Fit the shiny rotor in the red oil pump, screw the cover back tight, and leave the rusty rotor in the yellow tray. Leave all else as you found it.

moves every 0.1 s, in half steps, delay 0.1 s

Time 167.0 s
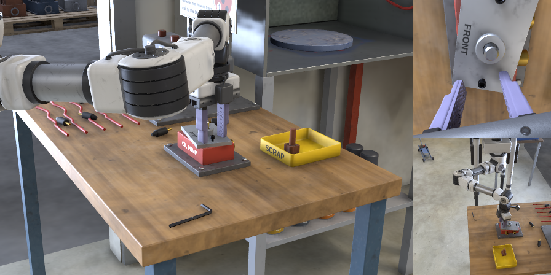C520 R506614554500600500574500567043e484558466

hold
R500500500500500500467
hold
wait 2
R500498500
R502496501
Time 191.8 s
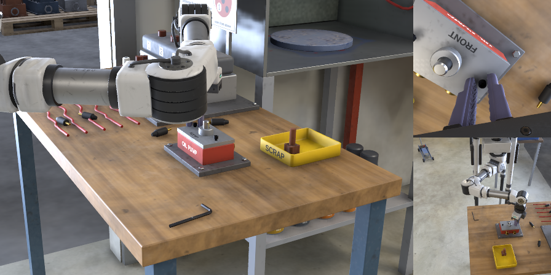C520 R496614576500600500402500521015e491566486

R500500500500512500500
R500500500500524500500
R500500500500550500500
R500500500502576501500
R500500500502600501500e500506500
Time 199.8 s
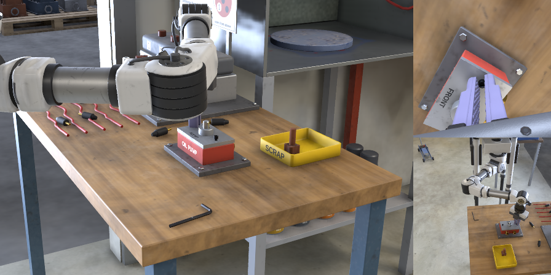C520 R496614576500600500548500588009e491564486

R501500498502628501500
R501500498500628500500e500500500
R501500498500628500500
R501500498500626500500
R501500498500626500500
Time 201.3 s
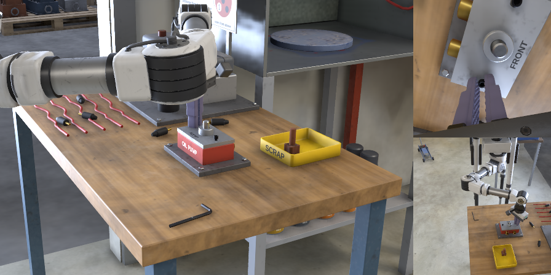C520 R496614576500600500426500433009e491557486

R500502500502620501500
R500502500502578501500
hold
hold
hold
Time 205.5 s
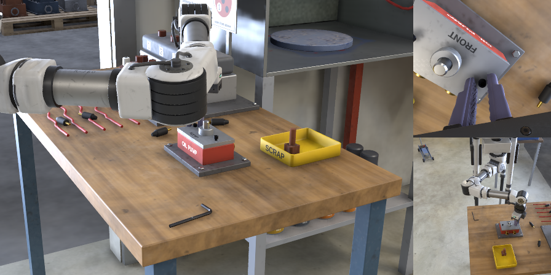C520 R496614576500600500402500521015e491567486

R500500500500524500500
R500500500500550500500
R500500500500576500500
R500500500502600501500
R500500500502616501500
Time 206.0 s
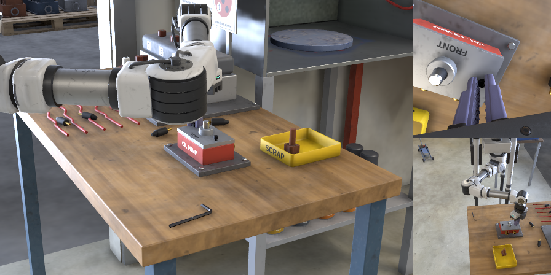C520 R496614576500600500420500560009e491566486

R502500501502626501500
R502500501502628501500e500500500
R503500499502626501500
R503500499502626501500
R501500498500628500500
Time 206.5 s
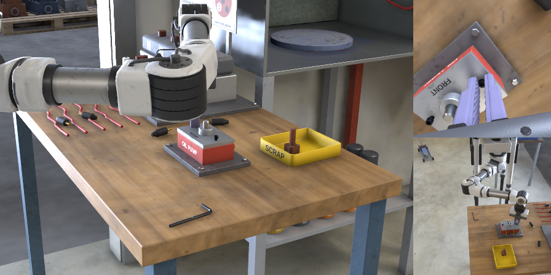C520 R496614576500600500516500599009e491565486

R501500498500628500500
R501500498500626500500e500498500
R501500498500626500500
R501500498500628500500
R501500498500628500500
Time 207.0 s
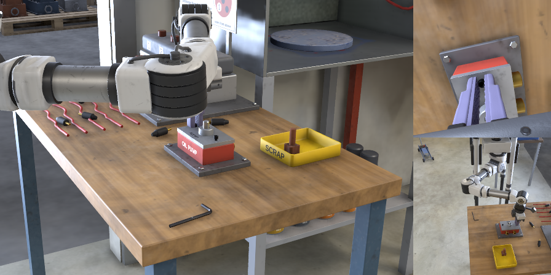C520 R496614576500600500596500528009e491563486

R501500498502626501500
R501500498502626501500
R501500498500628500500
R501500498499628502500e500496504
R501500498499626502500
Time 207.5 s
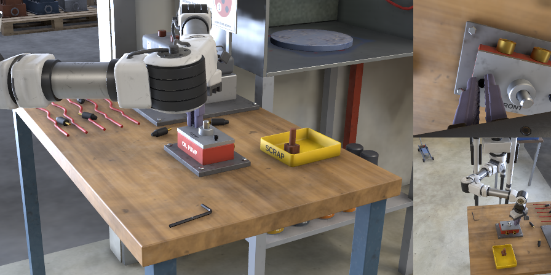C520 R496614576500600500558500419009e491561486

R500500500500626500500
R500500500500626500500
R500500500500628500500
R500500500502628501500e499494497
R500502500502626501500
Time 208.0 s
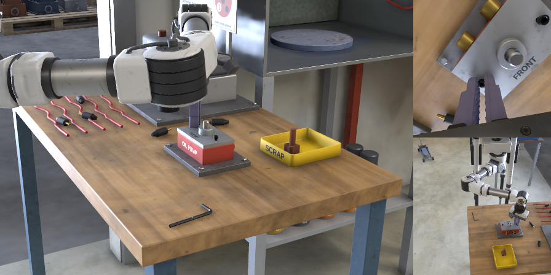C520 R496614576500600500463500407009e491559486

R500502500502626501500
R500502500500618500500
R500502500500578500500
R500500500500532500500
hold
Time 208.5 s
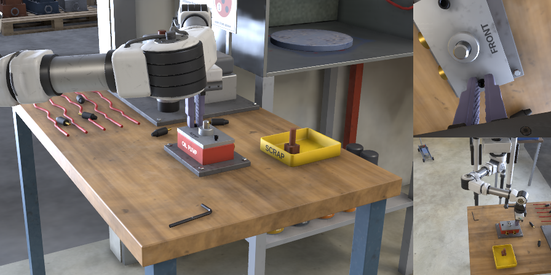C520 R496614576500600500404500471009e490556485

hold
R500500500500498500510
R500500500500494500506
R500500500500486500500
R500500500500476500500
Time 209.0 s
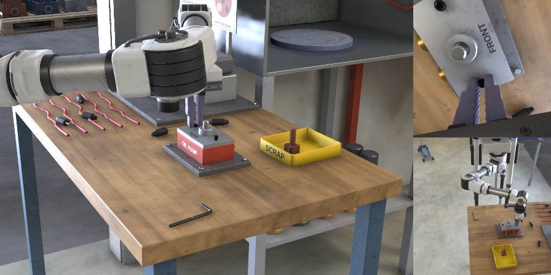C520 R496614576500600500405500468011e490556485

R500500500500452500500
R500500500500424500500e502516501
R500500500500400500500
R500502500498384499500
R500500500498376499500
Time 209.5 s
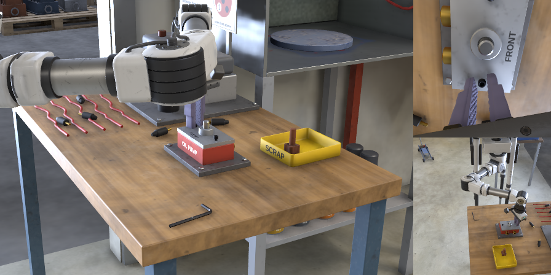C520 R496615576500600500448500414015e491559485

R500500500498374499500
R500500500500374500500
R500500500500374500500e501516498
R500498500500374500500
R500500500500374500500
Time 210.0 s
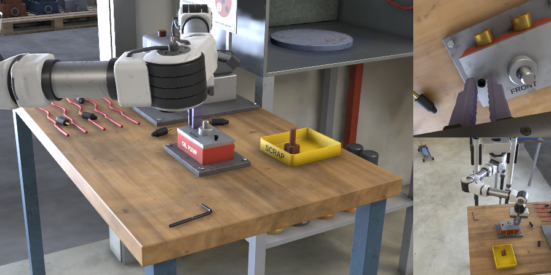C520 R496614576500600500563500422015e491562486

R502500501501374498500
R500500500501374498500
R500500500498372499500
R500500500498372499500
R500500500498374499500e501510503
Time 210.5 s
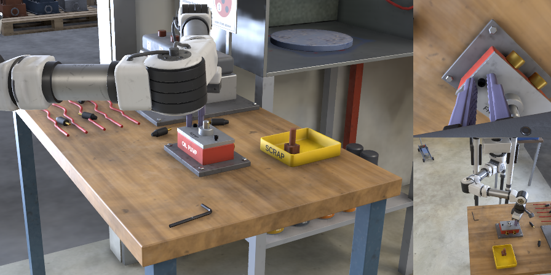C520 R496614576500600500599500512015e491563486

R500500500500374500500
R500500500500374500500
R500500500500374500500
R500500500498374499500
R500500500498374499500
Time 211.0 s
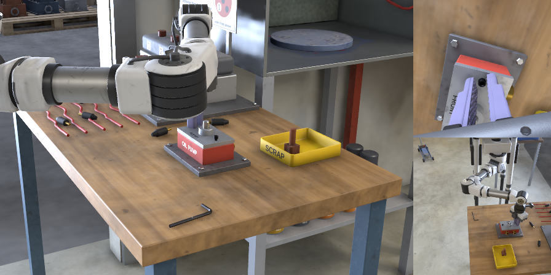C520 R496614576500600500534500594015e491565486

R500500500498374499500e501510503
R500500500500382500500
R500500500500422500500
hold
hold
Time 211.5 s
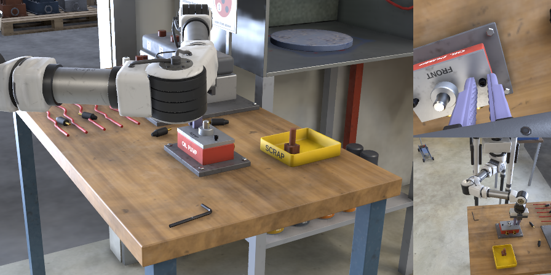C520 R496614576500600500457500590015e491566486

hold
R500500500500502500485
R500500500500506500500
R500500500500512500500
R500500500500524500500
R500500500500548500500
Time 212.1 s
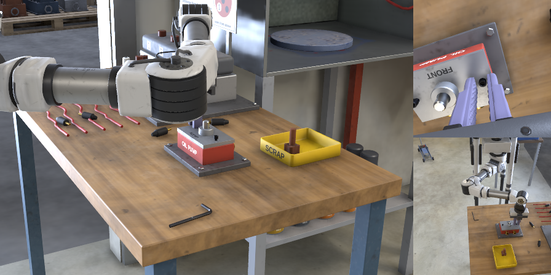C520 R496614576500600500465500594009e491566486

R500500500500576500500
R500500500500596500500
R500500500502608501500
R500500500502614501500e499498497
R500500500502610501500
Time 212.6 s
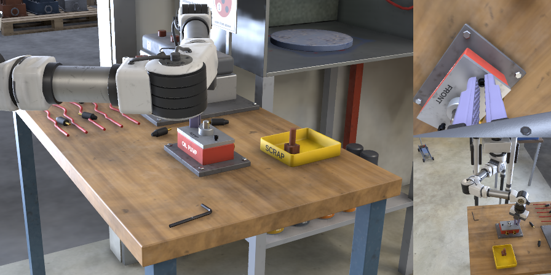C520 R496614576500600500546500589009e491564486

R500500500500584500500
R500500500500556500500
R500500500500542500500
R500500500500538500500
R500500500500538500500e501504503
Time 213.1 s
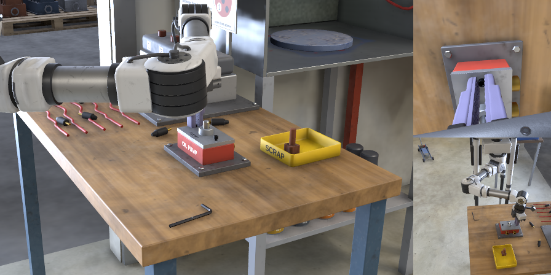C520 R496614576500600500584500555009e491563486

R500500500500542500500
R500500500500568500500
R500500500502590501500
R500500500502580501500
R500500500500556500500
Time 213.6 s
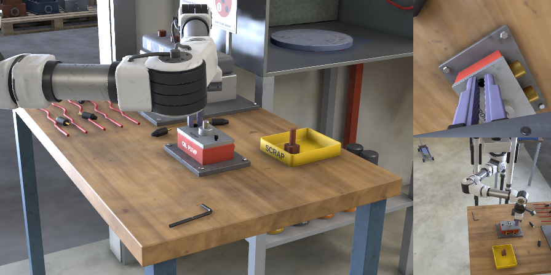C520 R496614576500600500600500496009e491563486

R500500500500542500500
R500500500500538500500
R500500500500538500500
R500498500500542500500
R500498500500568500500
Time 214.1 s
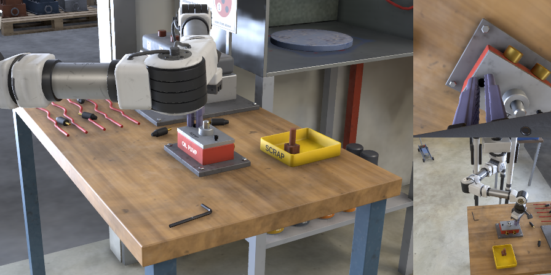C520 R496614576500600500593500464009e491562486

R500498500500594500500
R500498500502610501500e499496502
R500498500502614501500
R500498500502616501500
R500498500500610500500
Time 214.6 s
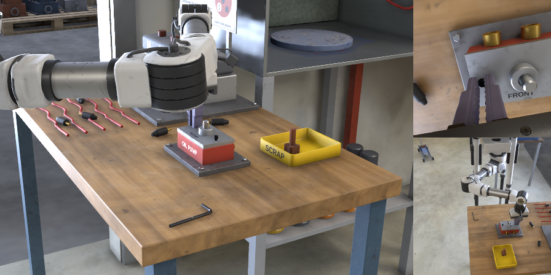C520 R496614576500600500524500403008e491560485

R500500500500466500500
hold
hold
hold
hold
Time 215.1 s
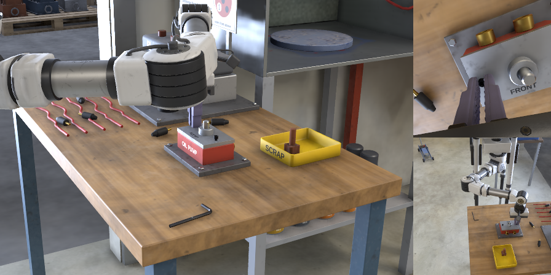C520 R496614576500600500538500408008e491560485

R500500500500502500510
hold
hold
hold
hold
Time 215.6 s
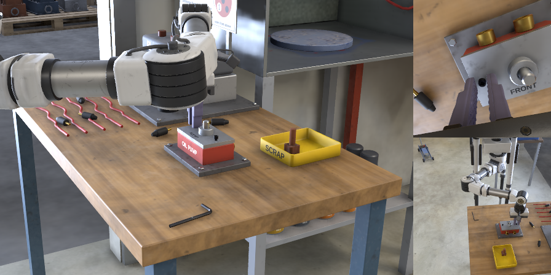C520 R496614576500600500537500407018e491560485

hold
R500496500500492500500
R500486500500474500500
R500476500500452500500
R500468500500426500500
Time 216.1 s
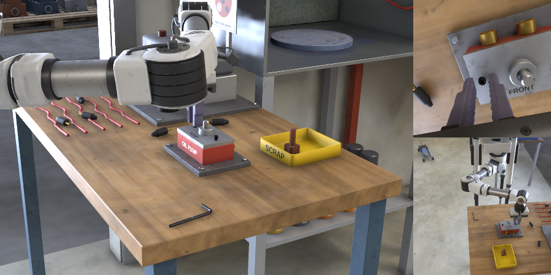C520 R496612576500600500553500415018e491559485

R502464496498408499500e500498500
R504464491498402499500
R508470482500400500500
R515480470500400500500
R521490461500400500500e491492466
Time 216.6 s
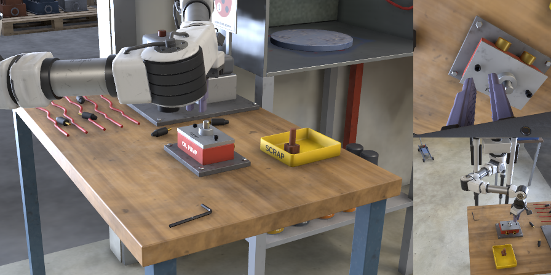C520 R499604571500600500600500492018e490559483

R523496457498400499500e487478460
R526498455498400499500
R527500453500400500500
R526502455500400500500
R522504459500400500500
